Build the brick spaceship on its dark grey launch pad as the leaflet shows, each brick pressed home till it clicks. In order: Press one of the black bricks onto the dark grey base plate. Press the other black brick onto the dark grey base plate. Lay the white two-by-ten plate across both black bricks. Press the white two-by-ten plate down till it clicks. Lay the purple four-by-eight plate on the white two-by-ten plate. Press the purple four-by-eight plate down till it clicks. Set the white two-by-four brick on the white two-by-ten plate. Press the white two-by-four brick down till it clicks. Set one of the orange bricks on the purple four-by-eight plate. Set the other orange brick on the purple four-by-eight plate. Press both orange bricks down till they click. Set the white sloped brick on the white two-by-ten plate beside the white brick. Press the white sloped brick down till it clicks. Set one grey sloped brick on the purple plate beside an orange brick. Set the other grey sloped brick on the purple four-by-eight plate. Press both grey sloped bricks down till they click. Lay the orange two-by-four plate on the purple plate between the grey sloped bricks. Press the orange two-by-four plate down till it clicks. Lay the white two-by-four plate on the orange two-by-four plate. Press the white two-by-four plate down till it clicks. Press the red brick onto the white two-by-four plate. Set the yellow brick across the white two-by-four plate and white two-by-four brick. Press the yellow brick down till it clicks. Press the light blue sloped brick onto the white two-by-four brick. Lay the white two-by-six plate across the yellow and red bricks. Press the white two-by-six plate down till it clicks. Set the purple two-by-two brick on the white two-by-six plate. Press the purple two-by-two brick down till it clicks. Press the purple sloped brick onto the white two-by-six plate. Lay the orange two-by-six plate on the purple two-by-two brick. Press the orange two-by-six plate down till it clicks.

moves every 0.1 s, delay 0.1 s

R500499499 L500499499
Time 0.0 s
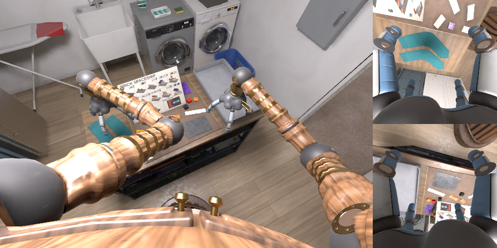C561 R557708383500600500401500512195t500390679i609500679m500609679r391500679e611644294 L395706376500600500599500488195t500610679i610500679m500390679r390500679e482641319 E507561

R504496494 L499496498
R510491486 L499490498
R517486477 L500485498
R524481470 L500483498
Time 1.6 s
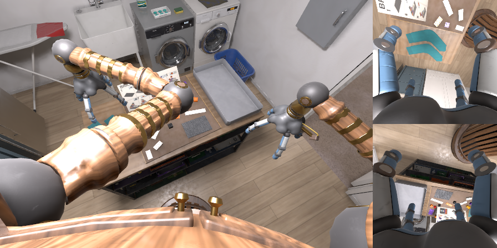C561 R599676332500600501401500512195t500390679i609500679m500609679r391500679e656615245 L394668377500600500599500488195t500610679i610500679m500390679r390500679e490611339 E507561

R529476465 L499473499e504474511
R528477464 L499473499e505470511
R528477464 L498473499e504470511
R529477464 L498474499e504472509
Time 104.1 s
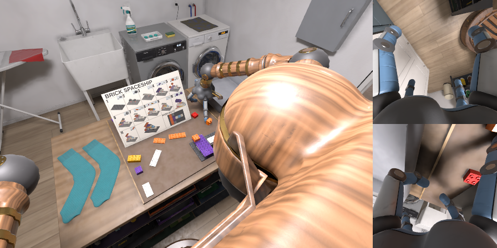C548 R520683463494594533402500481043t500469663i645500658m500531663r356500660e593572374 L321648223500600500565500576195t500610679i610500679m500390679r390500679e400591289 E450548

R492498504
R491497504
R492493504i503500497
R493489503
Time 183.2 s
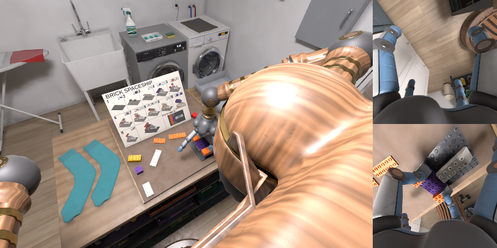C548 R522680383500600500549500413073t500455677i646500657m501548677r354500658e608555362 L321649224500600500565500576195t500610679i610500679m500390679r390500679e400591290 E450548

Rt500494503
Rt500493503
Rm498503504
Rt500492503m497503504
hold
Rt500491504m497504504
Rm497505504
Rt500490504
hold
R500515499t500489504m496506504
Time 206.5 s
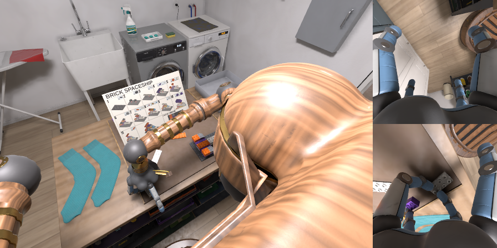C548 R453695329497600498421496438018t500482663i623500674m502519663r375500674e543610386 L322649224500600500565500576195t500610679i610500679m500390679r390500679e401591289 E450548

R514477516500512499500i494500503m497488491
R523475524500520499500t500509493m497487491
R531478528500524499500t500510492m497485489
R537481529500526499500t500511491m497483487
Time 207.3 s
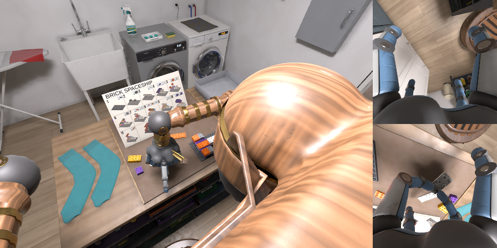C548 R478678350497600498400497499018t500482663i615500677m502519663r376500674e584602374 L322649224500600500565500576195t500610679i610500679m500390679r390500679e401591289 E450548

R540489527500527498500e544490474
R540490527500527499500e541490472
R541492527501527499500
R542495528501527499500
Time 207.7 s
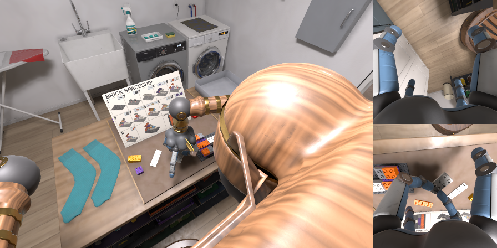C548 R496674363498600499408499540018t500482663i615500677m502519663r376500674e603598360 L322649224500600500565500576195t500610679i610500679m500390679r390500679e401591289 E450548

R541498528500528499500e528484475
R540502527500528499500e524464485
R539508526501527498500e518452494
R534514524501524499500e510449501
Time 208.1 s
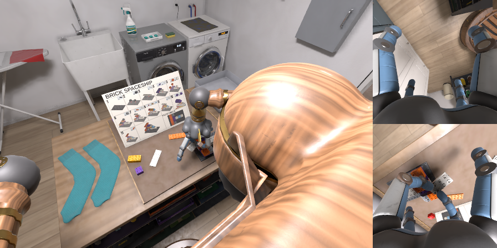C548 R514675376499600499433500575018t500482663i615500677m502519663r376500674e615585351 L321649224500600500565500576195t500610679i610500679m500390679r390500679e400591289 E450548

R523517516501516500500e501461506
R512516507500509500500e496479508
R505509501e496491506
hold
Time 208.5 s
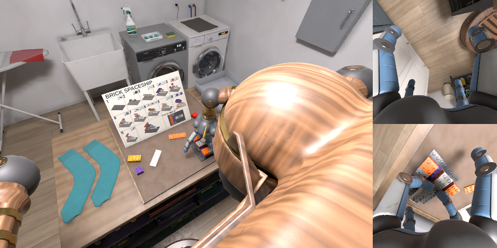C548 R523682382500600499452500588018t500482663i615500677m502519663r376500674e615572353 L321649224500600500565500576195t500610679i610500679m500390679r390500679e400591289 E450548

hold
hold
R501500499500501499500e495497506
R501501500500501498500e492489511
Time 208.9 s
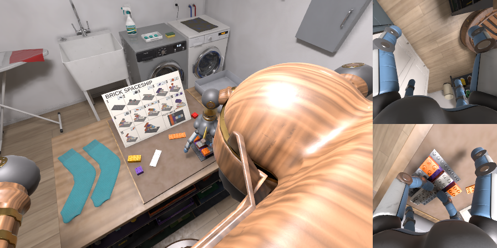C548 R523682382500600500452500588018t500482663i615500677m502519663r376500674e615572354 L321649224500600500565500576195t500610679i610500679m500390679r390500679e400591289 E450548

R501501500500501499500e490489511
R500502499e492490509
R500502499500500500500t501514488m495480484e494489508
R501501499e494490507
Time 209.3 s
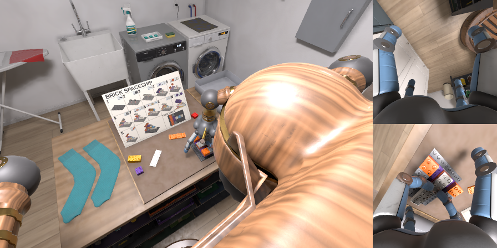C548 R523683383502600499453501588018t500482663i615500677m502519663r376500674e612566357 L321649224500600500565500576195t500610679i610500679m500390679r390500679e400591289 E450548

R501501499e492491508
R500501498e492491508
Re495495505
hold
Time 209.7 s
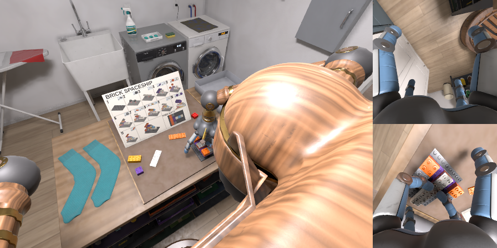C548 R523684383502600499453501588017t500482663i615500677m500519663r376500674e610563359 L321649224500600500565500576195t500610679i610500679m500390679r390500679e400592289 E450548

hold
hold
hold
R500499499t500510492m497485489r496500498
Rt500504498m499495497r499500499
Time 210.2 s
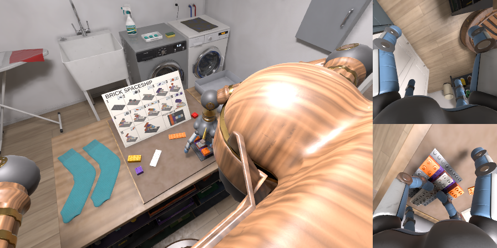C548 R523684383501600499452501588017t500482663i615500677m500519663r376500674e610562359 L321649224500600500565500576195t500610679i610500679m500390679r390500679e400591289 E450548

Rt500499500m500501500r501500500
Rt500498500r501500501
Rt500497500m500503500r504500503
R500498498t500497500m500504500
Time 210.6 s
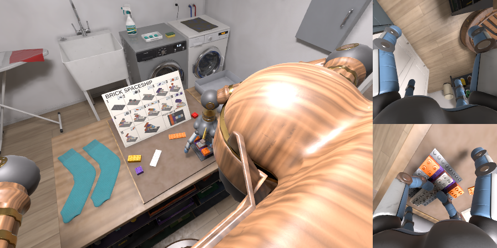C548 R523684383502600499453501588019t500481663i615500677m500519663r375500674e610562359 L321649224500600500565500576195t500610679i610500679m500390679r390500679e400591289 E450548

Rt500495500i509500496m500506501r494500496
Ri517500491r491500494
Ri517500490m500502500r484500489
Ri516500489m500501500r481500486
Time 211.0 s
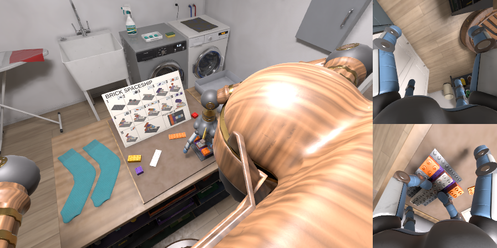C548 R523683383502600499453501588029t500476663i627500672m500524663r374500673e610562359 L321649224500600500565500576195t500610679i610500679m500390679r390500679e400591289 E450548

R500499499i515500489m500501500r483500487
R500494499i511500491r489500491
R500488499500501500500t500503500i507500494m500497500r494500494
R499486498500506500500t500505500m500495500
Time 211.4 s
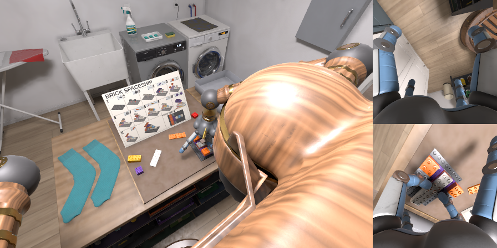C548 R523682383502600499453501588030t500475663i643500660m500525663r357500660e611560359 L321649224500600500565500576195t500610679i610500679m500390679r390500679e400591289 E450548

R499488498500512500500t500505500m500495500e500494500
R498490498501518500500t500505500m500495500e494486505
R497491497501522500500t500505500m500495500e493485506
R496494496500525501500t500505500m500495500e498496502
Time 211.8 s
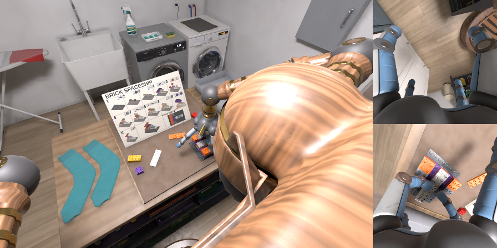C548 R523677383501600500473501596017t500482663i645500658m500519663r354500657e609555359 L321649224500600500565500576195t500610679i610500679m500390679r390500679e400591289 E450548

R496498497500526501500t500505500m500495500
R496504497501525501500t500505500m500495500
R496508496501523500500t500505500m500495500
R497509496500518500500t500505500m500494500
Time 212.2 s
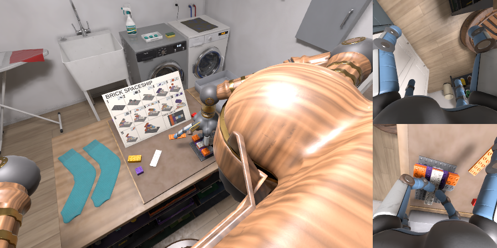C548 R521678381500600500512500599005t500488663i646500658m500513663r354500657e611561359 L321649224500600500565500576195t500610679i610500679m500390679r390500679e400591289 E450548

R497508498500512501500t500505500m500494500
R499508498501506500500t500501499m500498499
R500508498501502500500t500504496i498500502m500493494r502500502
R500508498t500503498i492500506m500495497r505500504
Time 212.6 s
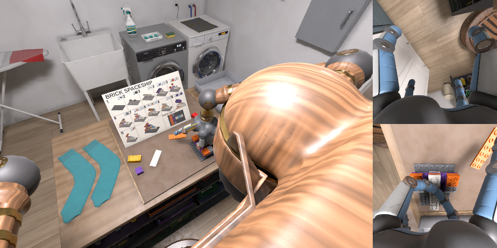C548 R520682381500600500528500596000t500492663i646500658m500509664r354500657e611567358 L321649224500600500565500576195t500610679i610500679m500390679r390500679e400591289 E450548

R501508498m500496498r506500505
R500508498i492500506r506500505e497503504
R501511499t500507496m500490493r504500504e494507505
R501512499t500511492i495500504m500483487r506500505
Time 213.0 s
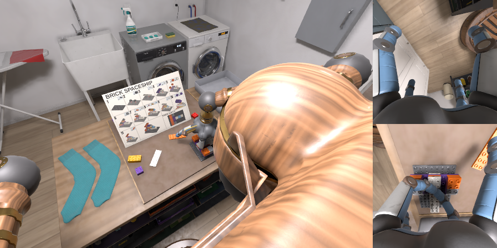C548 R520685382500600501528499596000t500494662i637500664m500508662r361500663e611568360 L321649224500600500565500576195t500610679i610500679m500390679r390500679e400592290 E450548

R500512499t500513490i492500505m500480484r508500506
Ri492500505r508500506
Rt500512492i492500505m500480486r508500505
Ri492500505r508500505
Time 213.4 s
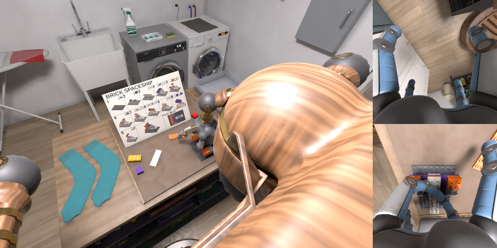C548 R520685382500600501528499596000t500495659i629500670m500507659r369500669e611568360 L321649224500600500565500576195t500610679i610500679m500390679r390500679e401592290 E450548

Ri492500504r507500504
R501509498i491500504r507500504
R501502498i493500503r506500503
R500493498t500511493i496500502m500481487
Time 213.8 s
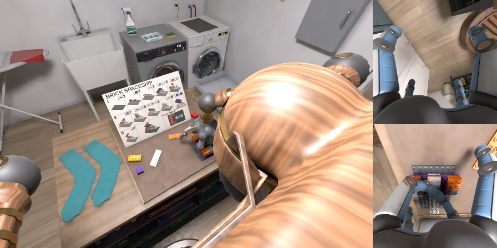C548 R520685382500600501528499596000t500495660i618500675m500507660r378500674e611568360 L321649224500600500565500576195t500610679i610500679m500390679r390500679e401591290 E450548

R500484498t500503496i506500497m500490492r495500497e499486502 Le500500500
R500476498500499500500t500488499i516500491m500509498r483500490e496471504
R500475503500497500500t500478501i522500487m500520500r479500486e490462508
R500480512499493500500t500482502i518500489m500521503r481500486e490469508
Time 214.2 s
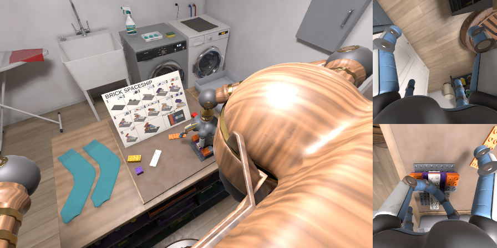C548 R520678381500600500527500596003t500488660i627500671m500510659r368500669e609556360 L321648224500600500565500576195t500610679i610500679m500390679r390500679e400591289 E450548

R500486526498486501500t500486502i512500491m500517504e490481508
R500492538498481502500i509500493r492500493
R500494545498478503500r497500497
R500494548498475503500
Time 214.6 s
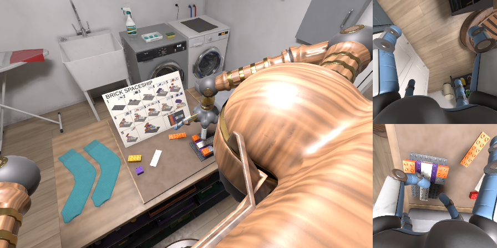C548 R520673395498600497504503600041t500470663i645500659m500530663r354500658e606552363 L321649224500600500565500576195t500610679i610500679m500390679r390500679e401591289 E450548

R499494548499474503500
R498495547499474503500
R496498547500474503500e481514518
R495502548500474504500e479518519
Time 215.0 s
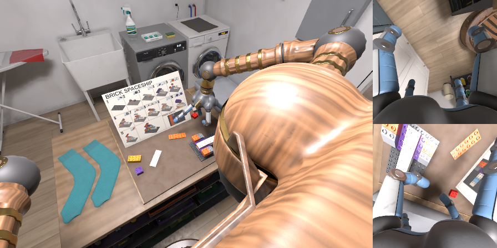C548 R519671417495600493464505593042t500469663i646500657m500531663r354500658e599556369 L321649224500600500565500576195t500610679i610500679m500390679r390500679e400592289 E450548

R491509545501473504500e474524522
R488515541501473503500e473529521
R486520532502476503500e473535519
R486524523502481502500e478533513
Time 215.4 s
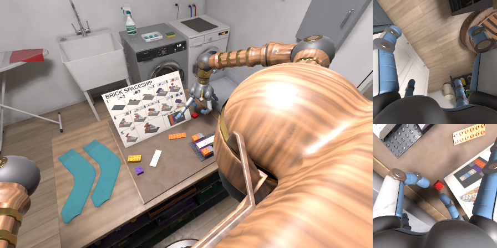C548 R514676436492599489430502571042t500469663i646500657m500531663r354500658e589568377 L321649223500600500565500576195t500610679i610500679m500390679r390500679e400591289 E450548

R492524511502490501500e482524510
R497521502502497500500
R500511499
R500504498501500500500
